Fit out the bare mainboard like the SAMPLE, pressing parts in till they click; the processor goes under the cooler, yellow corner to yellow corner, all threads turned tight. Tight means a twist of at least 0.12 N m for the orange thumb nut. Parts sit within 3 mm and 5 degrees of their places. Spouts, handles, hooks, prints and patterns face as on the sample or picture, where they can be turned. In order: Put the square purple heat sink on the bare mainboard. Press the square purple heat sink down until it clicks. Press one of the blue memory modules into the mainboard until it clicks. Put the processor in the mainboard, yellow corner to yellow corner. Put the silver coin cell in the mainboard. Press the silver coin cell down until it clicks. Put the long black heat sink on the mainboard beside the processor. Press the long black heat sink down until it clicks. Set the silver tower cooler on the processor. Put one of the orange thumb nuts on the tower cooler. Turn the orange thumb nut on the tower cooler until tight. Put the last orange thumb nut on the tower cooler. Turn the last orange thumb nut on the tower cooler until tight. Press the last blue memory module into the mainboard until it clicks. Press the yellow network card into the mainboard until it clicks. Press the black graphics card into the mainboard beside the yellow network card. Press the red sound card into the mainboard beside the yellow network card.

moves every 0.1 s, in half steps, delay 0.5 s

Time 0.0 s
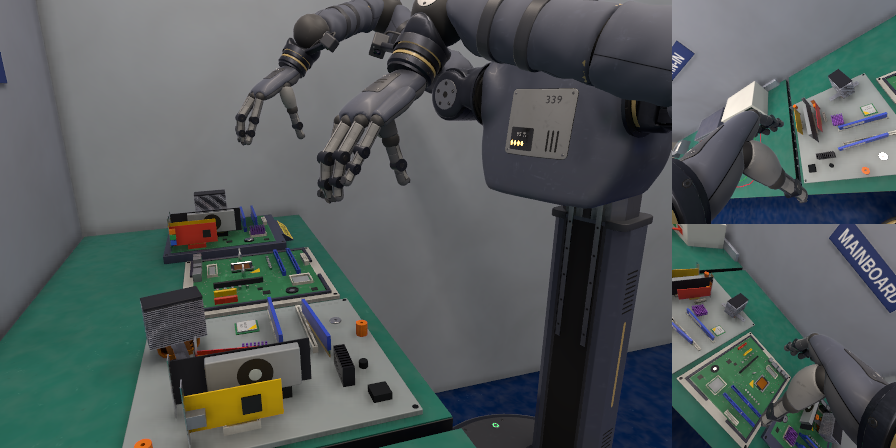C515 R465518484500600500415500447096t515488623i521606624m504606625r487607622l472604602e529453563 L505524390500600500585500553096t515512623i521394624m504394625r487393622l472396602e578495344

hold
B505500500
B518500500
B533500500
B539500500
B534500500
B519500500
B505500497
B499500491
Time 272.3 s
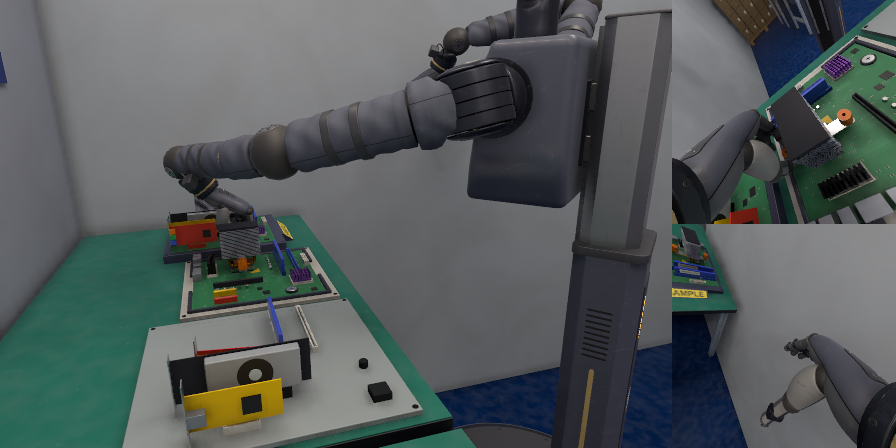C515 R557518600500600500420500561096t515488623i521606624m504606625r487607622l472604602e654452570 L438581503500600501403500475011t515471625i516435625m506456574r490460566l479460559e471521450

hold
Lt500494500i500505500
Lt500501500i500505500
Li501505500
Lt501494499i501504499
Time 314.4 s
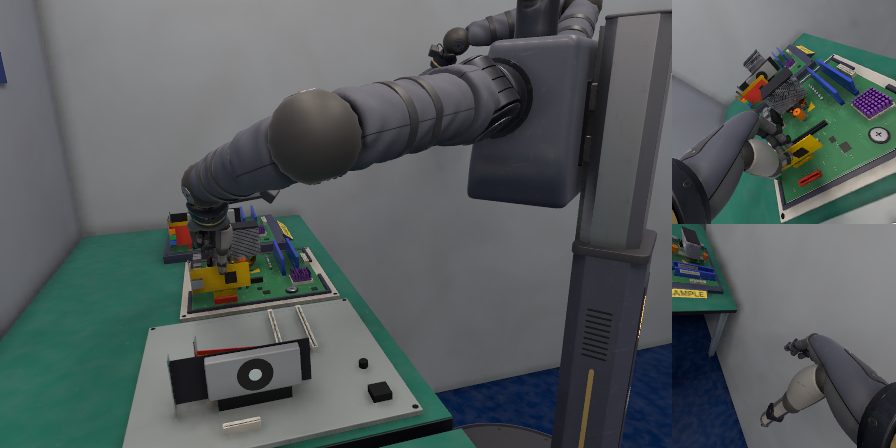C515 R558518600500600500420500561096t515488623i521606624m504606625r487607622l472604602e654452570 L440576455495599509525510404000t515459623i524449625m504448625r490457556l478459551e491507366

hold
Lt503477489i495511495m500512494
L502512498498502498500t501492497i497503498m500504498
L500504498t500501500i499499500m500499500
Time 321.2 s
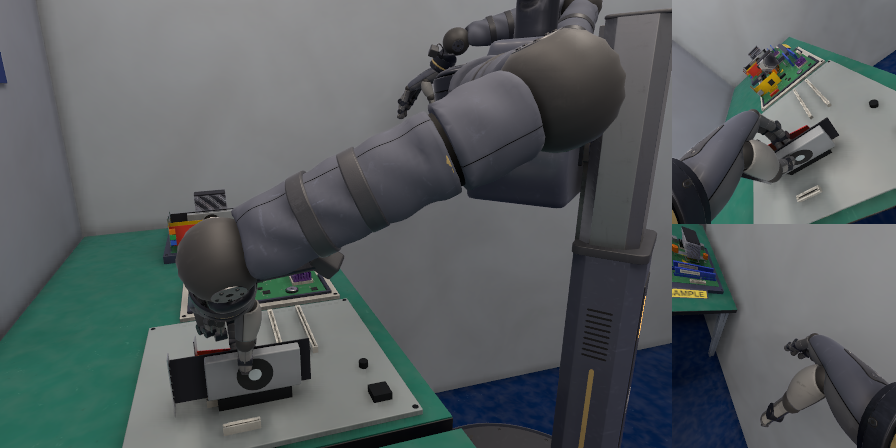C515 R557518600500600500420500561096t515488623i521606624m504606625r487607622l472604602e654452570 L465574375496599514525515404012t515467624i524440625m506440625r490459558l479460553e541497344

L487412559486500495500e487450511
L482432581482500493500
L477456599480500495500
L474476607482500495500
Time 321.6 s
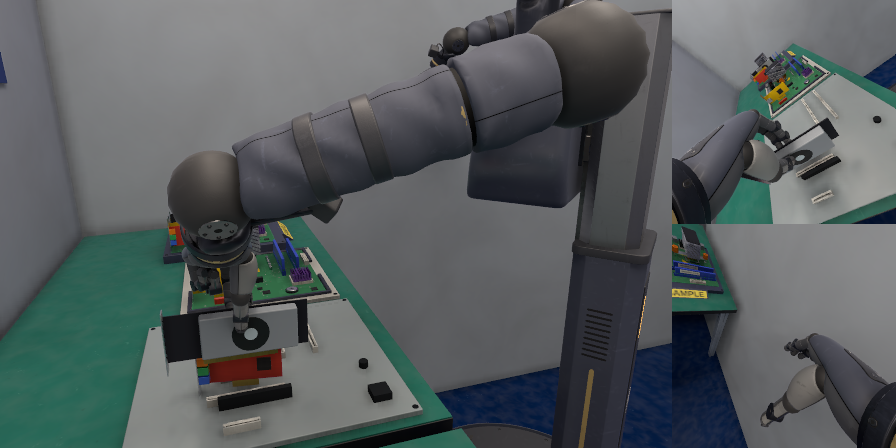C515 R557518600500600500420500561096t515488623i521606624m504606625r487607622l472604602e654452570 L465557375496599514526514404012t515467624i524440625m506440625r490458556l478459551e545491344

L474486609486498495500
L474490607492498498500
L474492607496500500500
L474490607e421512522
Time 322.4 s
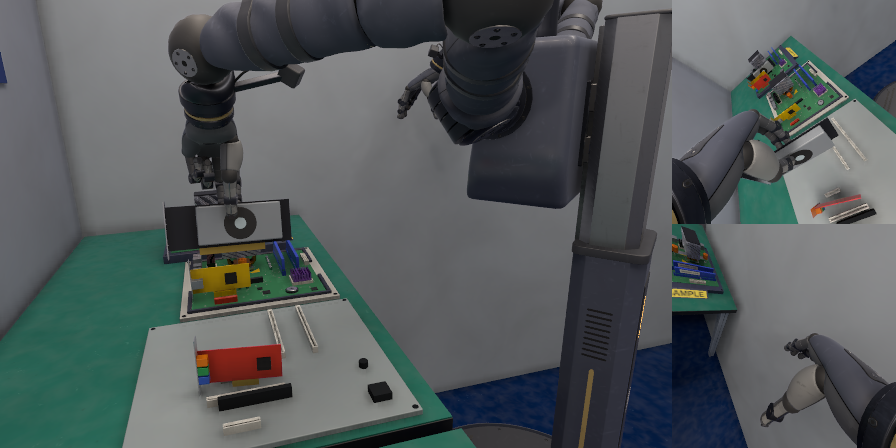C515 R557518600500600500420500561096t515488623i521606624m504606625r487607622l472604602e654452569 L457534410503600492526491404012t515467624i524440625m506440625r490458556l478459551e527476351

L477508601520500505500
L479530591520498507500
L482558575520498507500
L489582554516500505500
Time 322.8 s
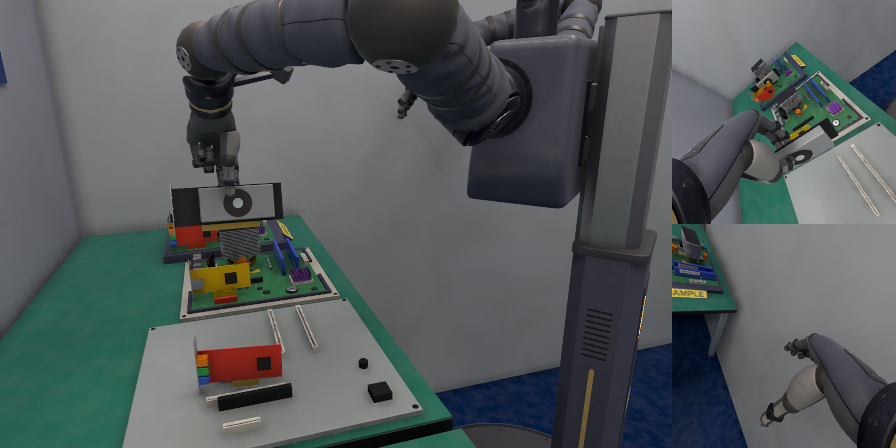C515 R557518601500600500420500561096t515488623i521606624m504606625r487607622l472604602e654452569 L452533434502600493526493404012t515467624i524440625m506440625r490458556l478459551e509482356

L495600528
L497600510504500502500
L500590502
L502570498
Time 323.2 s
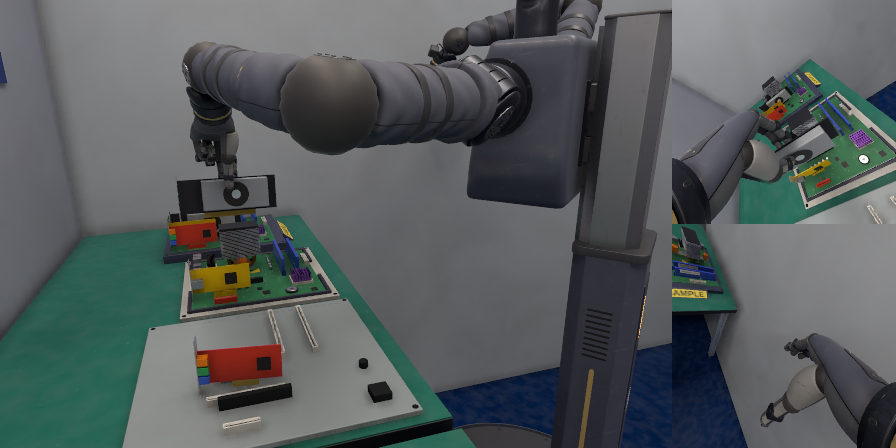C515 R557518600500600500420500561096t515488623i521606624m504606625r487607622l472604602e654452569 L447536457498600507526507404012t515467624i524440625m506440625r490458556l478459551e494501363

L502546498
L500524498
L502508500
L502500500
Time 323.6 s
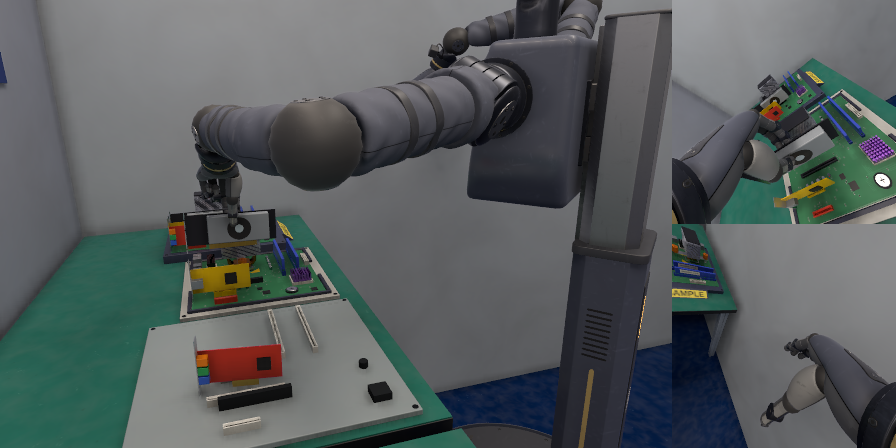C515 R557518600500600500420500561096t515488623i521606624m504606625r487607622l472604602e654452569 L445556465496599514526515405012t515467624i524440625m506440625r490458556l478459551e491509366

hold
hold
hold
hold
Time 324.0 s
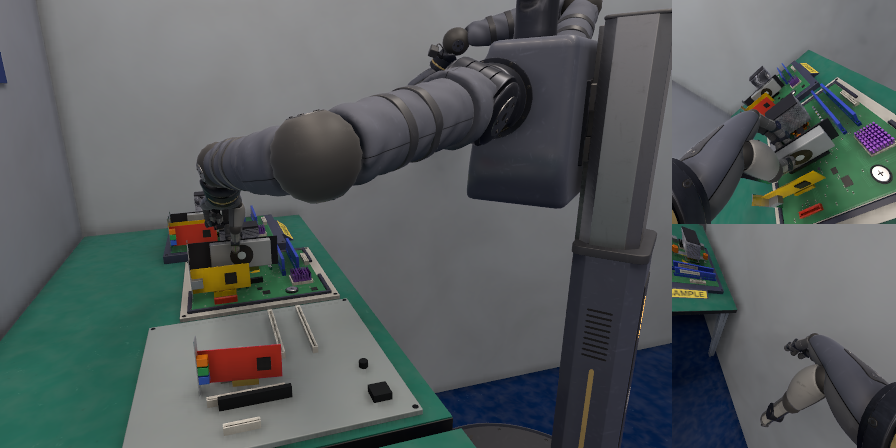C515 R557518600500600500420500561096t515488623i521606624m504606625r487607622l472604602e654452569 L445568465496599515526515405012t515467624i524440625m506440625r490458556l478459551e491512367

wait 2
L500506502498502498500
L500514504496504494500
L500518504496502496500
L500516502
L502514500
L500512498
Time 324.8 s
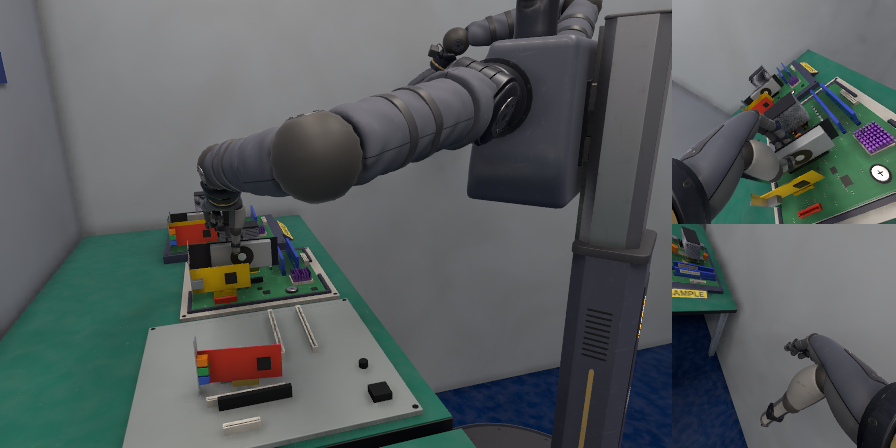C515 R557518600500600500420500561096t515488623i521606624m504606625r487607622l472604602e654452569 L445568465496599515526515405012t515467624i524440625m506440625r490458556l478459551e491512367

L500508500
hold
hold
L500508500t502477491i498512495m500511494r500499500
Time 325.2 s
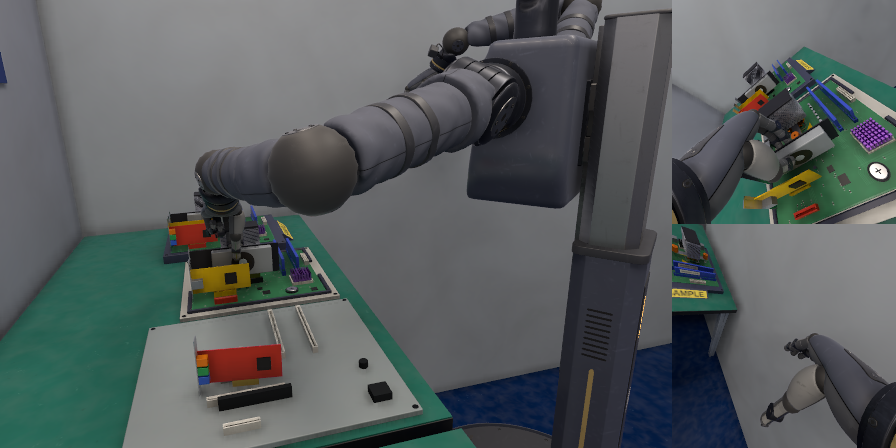C515 R557518600500600500420500561096t515488623i521606624m504606625r487607622l472604602e654452569 L445572465498599512525512404012t515467624i524440625m506440625r490458556l478459551e490516369

L500514500t503469486i497516493m500515492
L500520498t503468485i497516493
L500524500r500499499
L500524500
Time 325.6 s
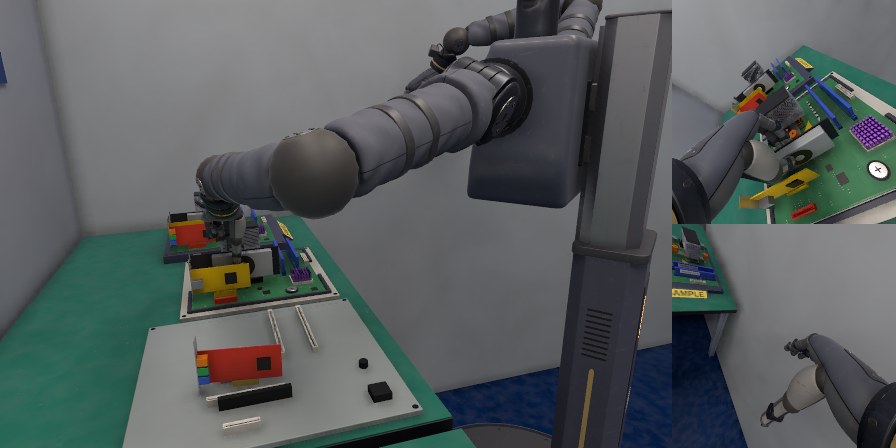C515 R557518600500600500420500561096t515488623i521606624m504606625r487607622l472604602e654452569 L445573465498599512525513404012t515467624i524440625m506440625r490458556l478459551e490516369

hold
Lt504467485m497515493
L502522502
R496500502
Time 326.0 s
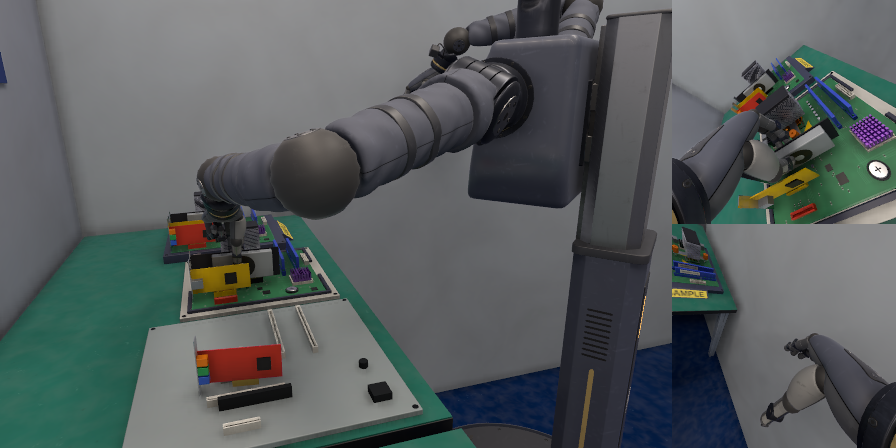C515 R558518600500600500420500561096t515488623i521606624m504606625r487607622l472604602e654452569 L445574465497599513525513404011t515467624i524441625m508441624r490457556l478459551e490517369

Lt503475490i498512496m500511495
L500512500t501491498i499504499m501504499
L500502500t500501500i500499500m501499500
L500500502t500502500i500498500m500498500
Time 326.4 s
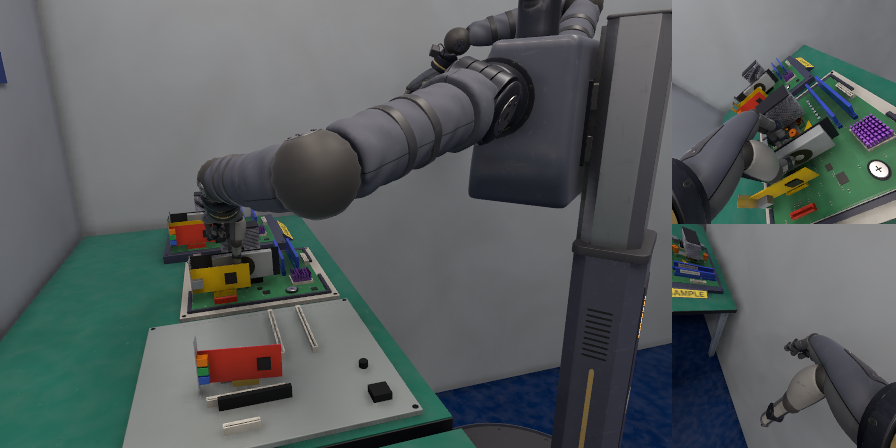C515 R558518600500600500420500561096t515488623i521606624m504606625r487607622l472604602e654452570 L445574465497599513525513404011t515467623i524441625m507441624r490457556l478459551e490517369

L500502500t500502500i500497500m500497500
hold
R500500500 Lt501501500
L500500500
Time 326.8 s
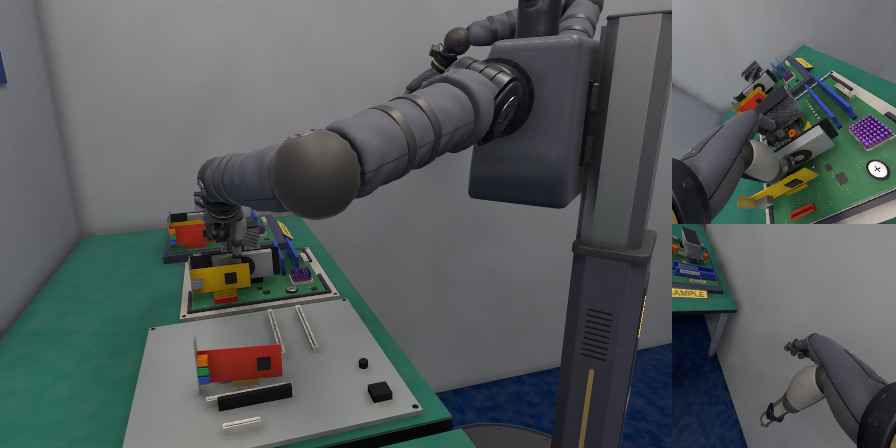C515 R558518600500600500420500561096t515488623i521606624m504606625r487607622l472604602e654453569 L445574465498599513525513404013t514468624i523440625m505440625r490457556l478459551e490517369

hold
L500498500i500499500m500498500r500502504l500501502
L500488500i500498500m501498500r500501503l501502505
L500478500r500502507l500501504
L500472500r500500504
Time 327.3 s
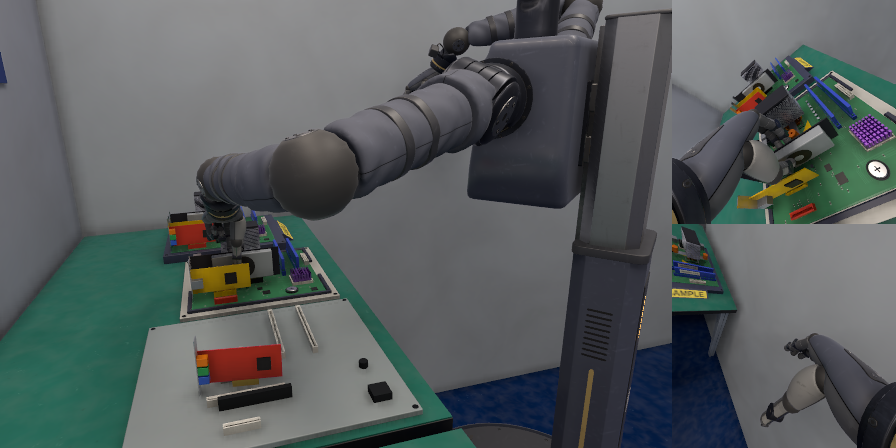C515 R558518601500600500420500561096t515488623i521606624m504606625r487607622l472604602e654453569 L445574465498599512525512404019t514471624i523437625m505437625r490457556l478459551e490517369

L500472500r500500504l500500502
L500482500r500500502
L500494500r500500502l501500502
hold
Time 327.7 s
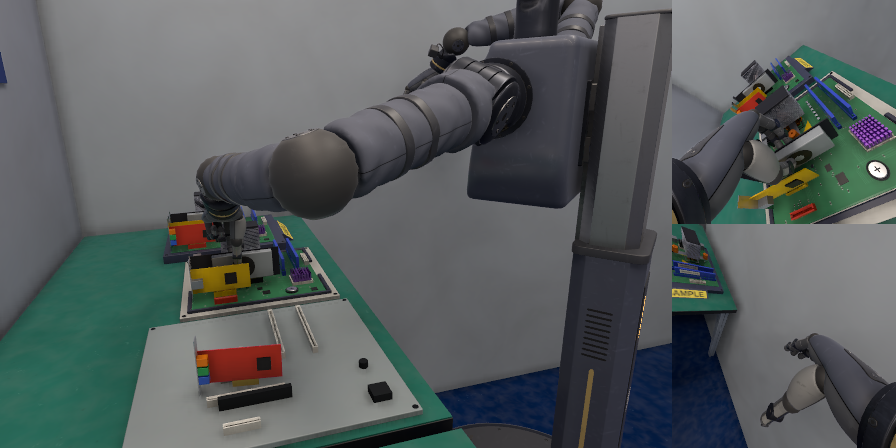C515 R557518601500600500420500561096t515488623i521606624m504606625r487607622l472604602e654452569 L445573465498599512525512404020t515471624i523436625m506436625r490458559l478460554e490516369

Lm500499500r500501501l500500502
L500498498t500498500i500503500m500503500r500501501l500501502
L503486488t500497500m500504500r500501501
L507474472i500503500
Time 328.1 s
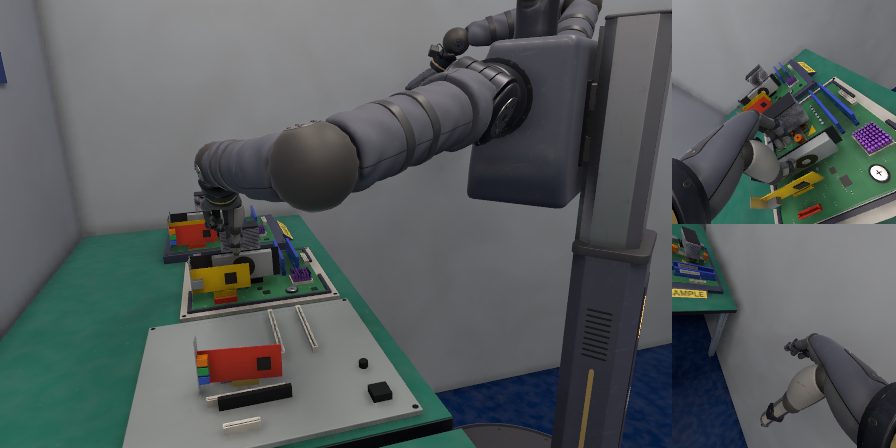C515 R557518601500600500420500561096t515488623i521606624m504606625r487607622l472604602e654452570 L445568465498599512525512404021t515471624i523435625m506435625r490459564l478460557e490514368

L515478443498502500500t500500501i501500500m500499500
L520488417496504498500t501492498i500504499m500504499r500500499l501499499
L523494403496504498500t500499500i500501500m500501500r500499500l501500500
L523496397496504500500t500491497i499504499m500504498r500500499l500500499
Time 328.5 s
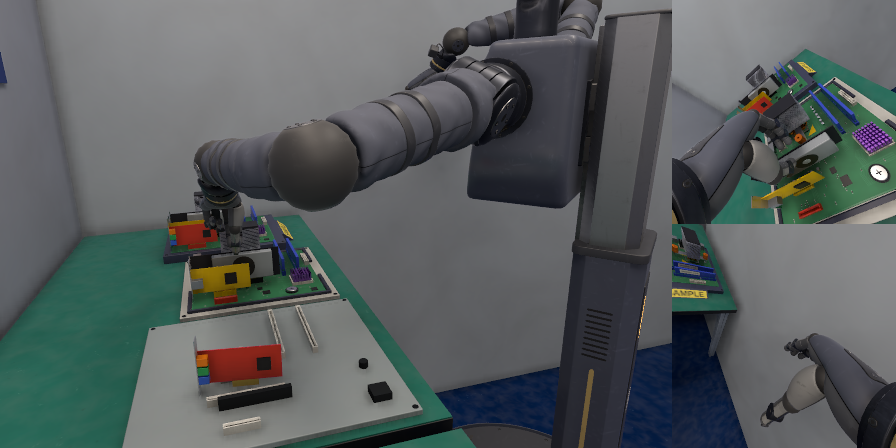C515 R557518601500600500420500561096t515488623i521606624m504606625r487607622l472604602e654452570 L445567465498599512525512404019t515470624i523437625m506436625r490460566l478461559e490514368

L524496395494506500500t502481493i498509497m499509496r500500497l500500498
L524496395494506500500t500499500i500500501m500501500r500500501l500499500
L524496395494506498500t500495499i500502500m500503500r500500499l500500499
L526496395494506498500t499512504i501495502m500494503r500500502l500500502e559484475
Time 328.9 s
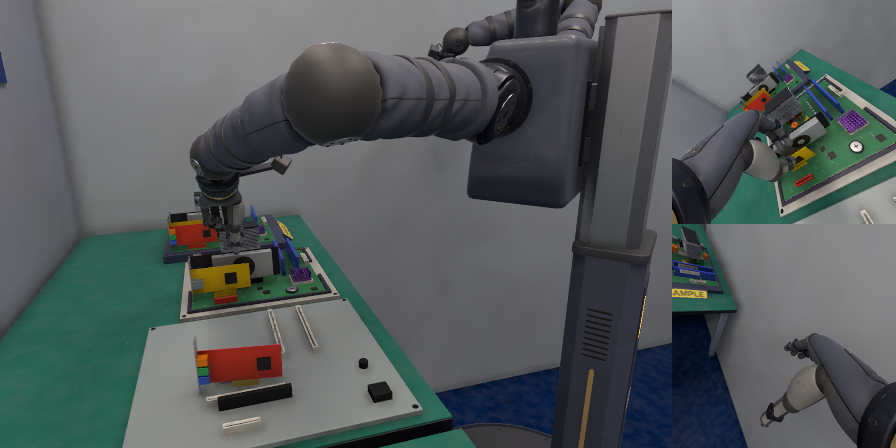C515 R557518600500600500420500561096t515488623i521606624m504606625r487607622l472604602e654452570 L448563450499599510523510403010t516465623i524440625m506440624r490460565l479461559e496497362

L526498395494506500500m500495502e561498473
L524498395494506500500i501496501e559506475
L524500395494506498500e553504481
L523504397494506498500e547508484
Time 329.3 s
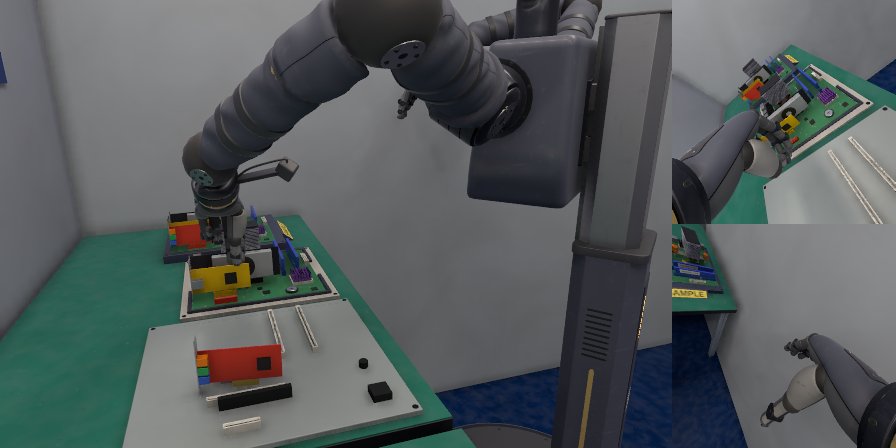C515 R557518601500600500420500561096t515488623i521606624m504606625r487607622l472604602e654452570 L453563427499600507520507402000t516457621i523443624m506444623r490460565l479460558e508479357

L521516407494504500500e539516486
L518526423496502500500
L510534454
L503536484
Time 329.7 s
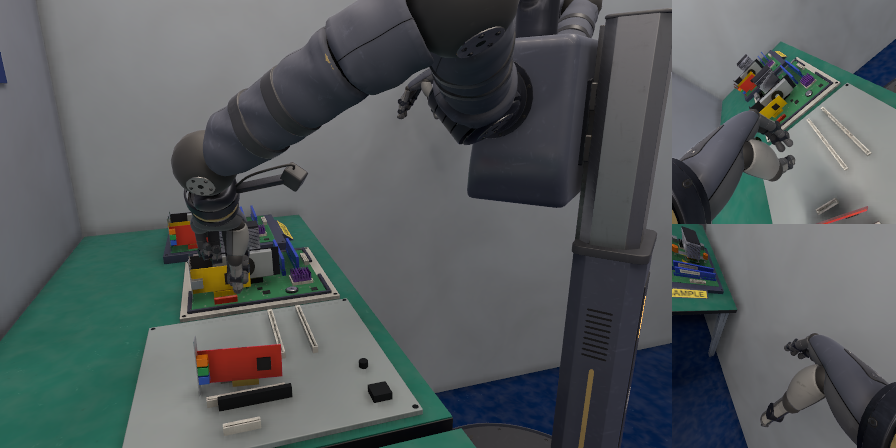C515 R557518601500600500420500561096t515488623i521606624m504606625r487607622l472604602e654452570 L459562403499600503516503401012t515467624i524439626m506440625r490460566l478461560e522478351

L500522498
L500506502
hold
hold
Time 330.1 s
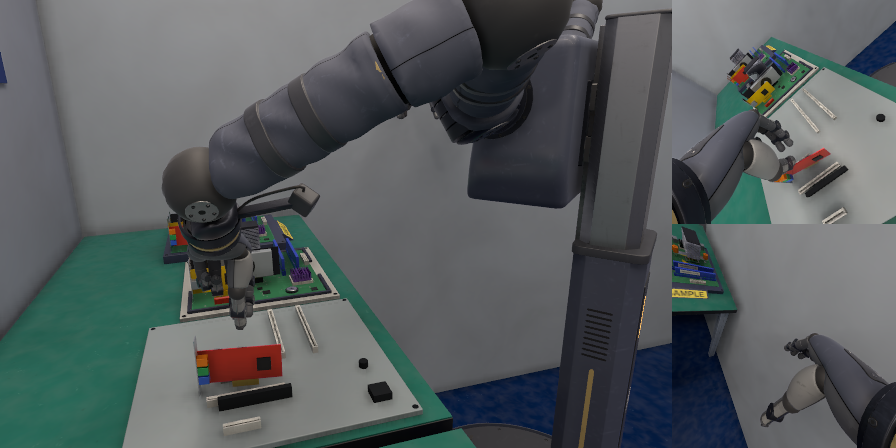C515 R557518600500600500420500561096t515488623i521606624m504606625r487607622l472604602e654452570 L463566384500600501514501401013t515467624i524439625m506439625r490460566l478461560e531481348

hold
hold
hold
hold
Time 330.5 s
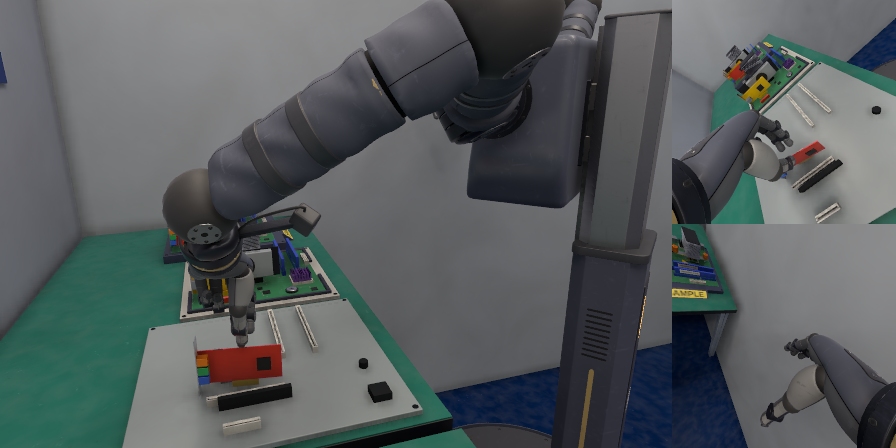C515 R557518601500600500420500561096t515488623i521606624m504606625r487607622l472604602e654452570 L463570384500600500514500401013t515467624i524439625m506439625r490460566l478461560e530482348

L498516498
L498530498
L498530500
L498524498
L500514498
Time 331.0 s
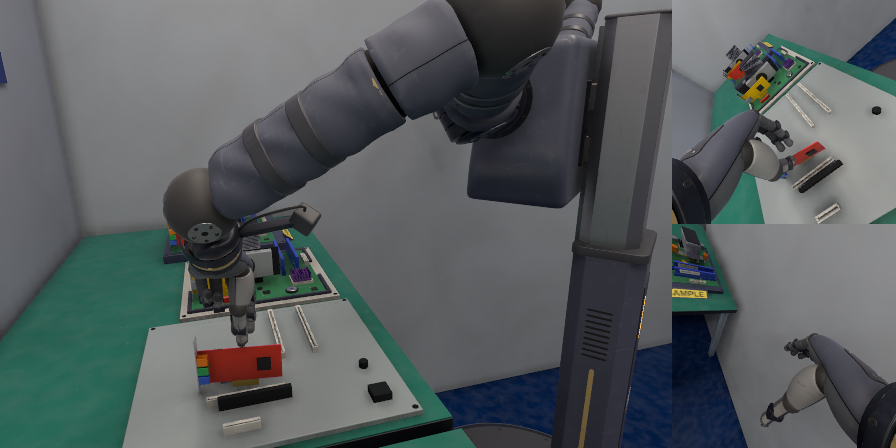C515 R557518601500600500420500561096t515488623i521606624m504606625r487607622l472604602e654452570 L463570384500600500514500401013t515467624i524439625m506439625r490460566l478461560e530482348

hold
hold
hold
Lt500496500i500505500m500504500
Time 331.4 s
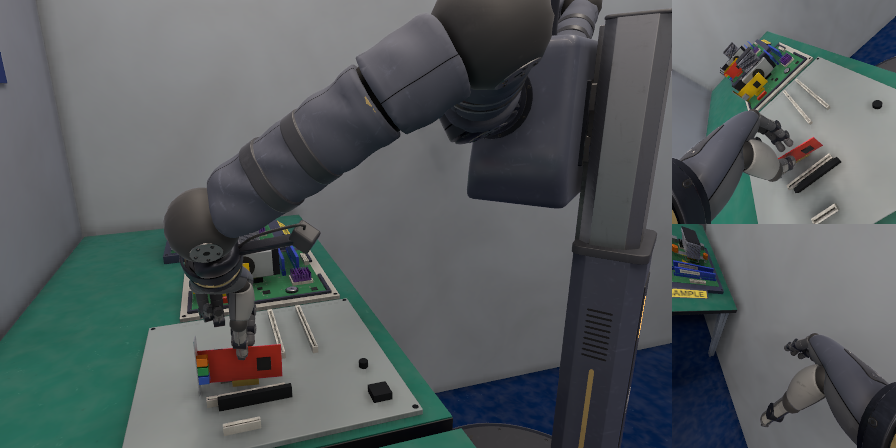C515 R557518600500600500420500561096t515488623i521606624m504606625r487607622l472604602e654452570 L463576383500600500513500401013t515467624i524439625m506439625r490460566l478461560e528484348

Lt500495500m500505500
Lt500495500i500506500m500505500
Lt500496500i500506500m500505500
Lt500496500i500506500m500505500
Lt500496500m500504500
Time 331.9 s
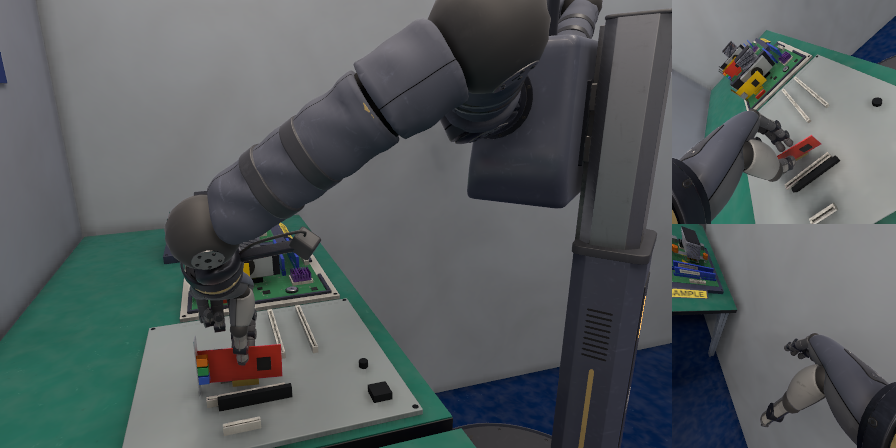C515 R557518601500600500420500561096t515488623i521606624m504606625r487607622l472604602e654452570 L463577383500600500514500401013t515467624i524439625m506439625r490460566l478461560e527485348

Lt500496499i499503499m500501499l500500499
Lt501488495i498506497m500504497r500500498l501500498
Lt502481492i497509496m499507496r500500497l501500497
Lt502481492i497509496m499509495r500500497
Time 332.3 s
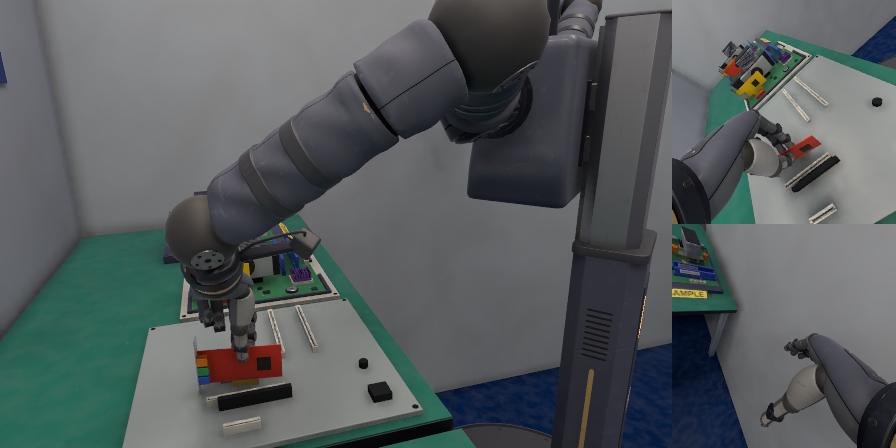C515 R557518601500600500420500561096t515488623i521606624m504606625r487607622l472604602e654452570 L463577383500600500514500401001t515462624i524446626m506445625r490460566l478461560e527485348

Lt502481492i497510496r500500497l501500497
Lr500500497
Lr500500497l500500498
Lr500500497l500500498
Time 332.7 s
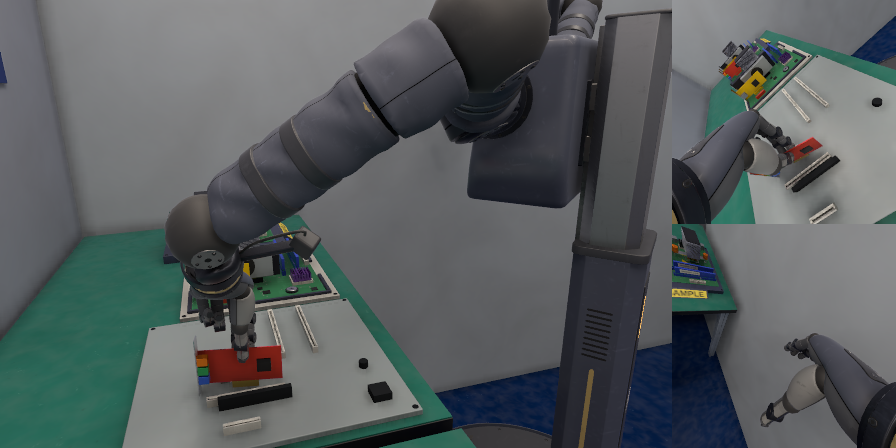C515 R557518601500600500420500561096t515488623i521606624m504606625r487607622l472604602e654452570 L463577383500600500514500401000t515461624i524448626m506447625r490460566l479461559e527485348

hold
L500496500r500499497l500499498
L500480500
L498462506
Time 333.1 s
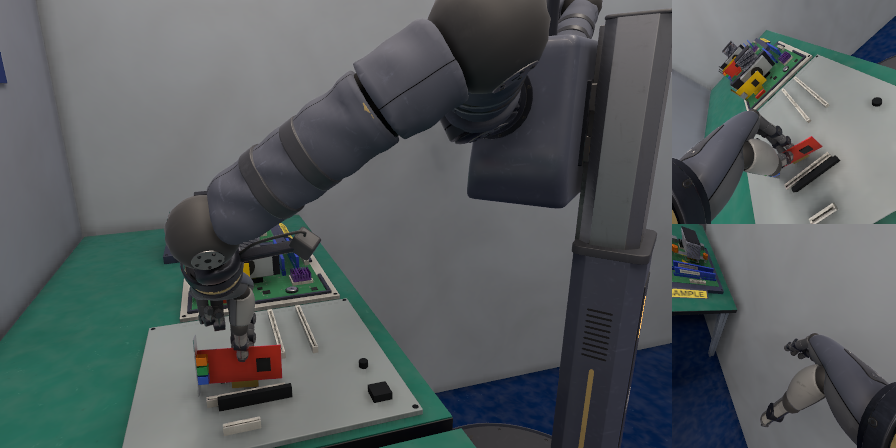C515 R557518601500600500420500561096t515488623i521606624m504606625r487607622l472604602e654452570 L463577383500600500514500401000t515459624i523448626m506447625r490460562l479461555e527485348

L490458534500498500500r499499499l500499499
L481460563
L469470589502496500500
L465480600504494500500r500498499l500499499
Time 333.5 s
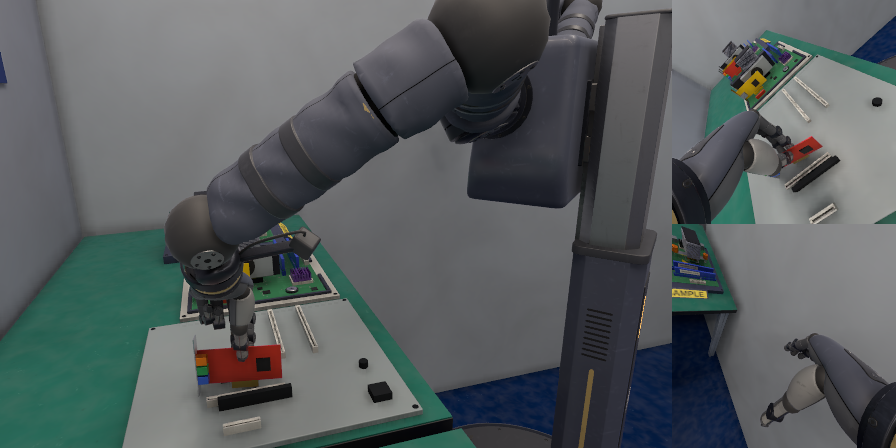C515 R557518600500600500420500561096t515488623i521606624m504606625r487607622l472604602e654452570 L463576383500600500514500401000t515459624i523448626m506447625r491460558l479460553e527485348

L464486604506492500500
L466488604506492500500
L466488604506492500500
L464486604506492500500
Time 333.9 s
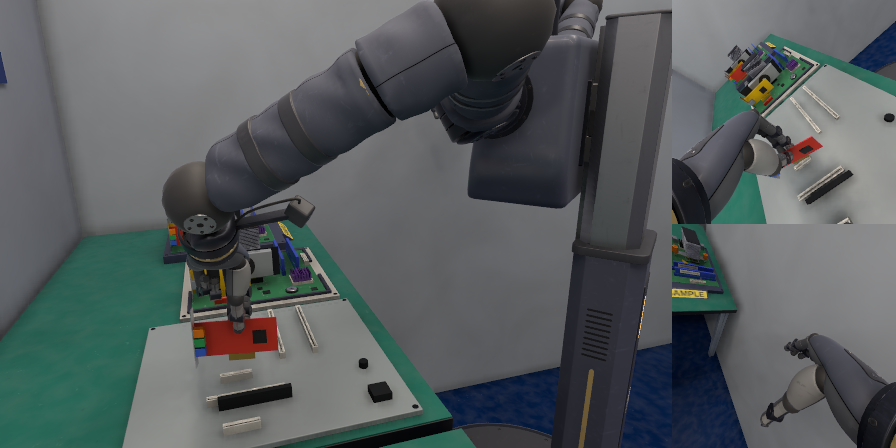C515 R558518600500600500420500561096t515488623i521606624m504606625r487607622l472604602e654452570 L461568390500600500514500401000t515459624i523448626m506447625r490459557l478459552e527482349

L464490604506494500500
L467496600504494500500
L469506591504494500500
L474518573
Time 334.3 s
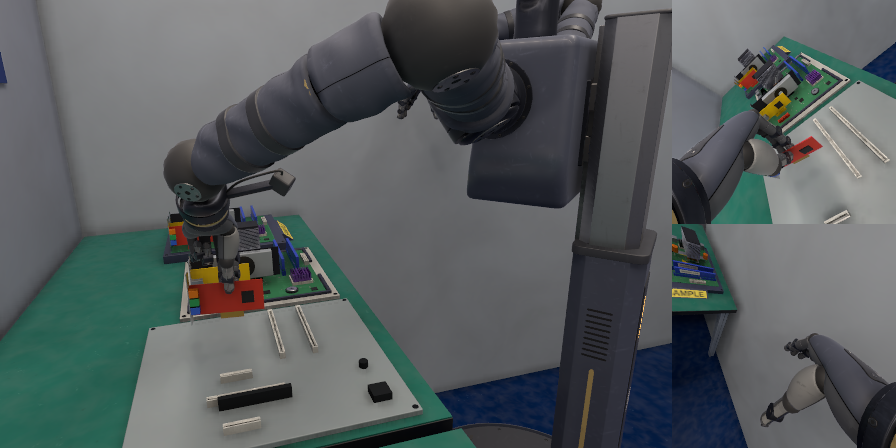C515 R557518600500600500420500561096t515488623i521606624m504606625r487607622l472604602e654452570 L453565413500600503520503402000t515459624i523448626m506447625r490457556l478458551e516485352

L486530541
L497532514
L502520500500498502500
hold
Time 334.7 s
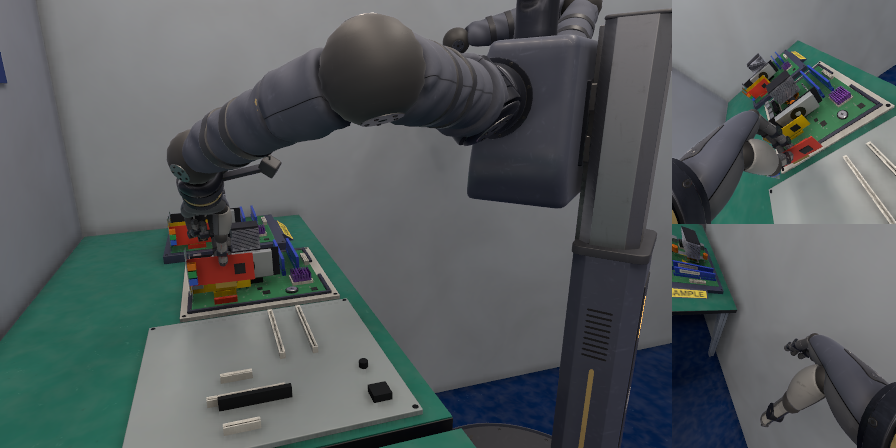C515 R557518601500600500420500561096t515488623i521606624m504606625r487607622l472604602e654452569 L445563437500600507524507403000t515459624i523448626m506447625r490457556l478458551e503493357

hold
hold
hold
hold
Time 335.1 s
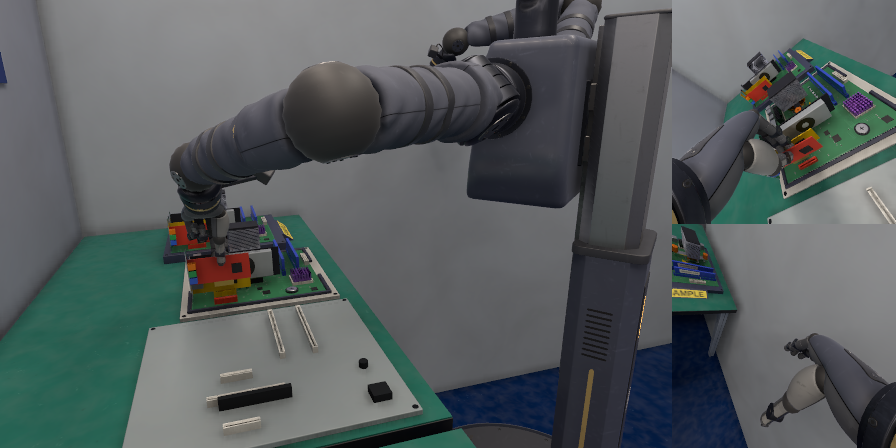C515 R557518601500600500420500561096t515488623i521606624m504606625r487607622l472604602e654452569 L442568447501600508526508404000t515459624i523448626m506447625r490457556l478458551e495501362

hold
L500508500500496500500
L500516500502494502500
L500520500
L500520500
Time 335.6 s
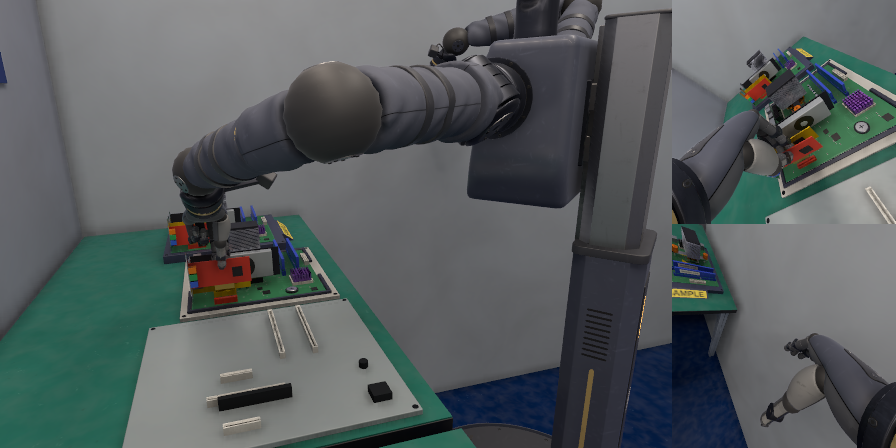C515 R557518601500600500420500561096t515488623i521606624m504606625r487607622l472604602e654452570 L442569447500600508526508404000t515459624i523448626m506447625r490457556l478458551e496501362

L500520500
L500516500
L500508500
L500502500
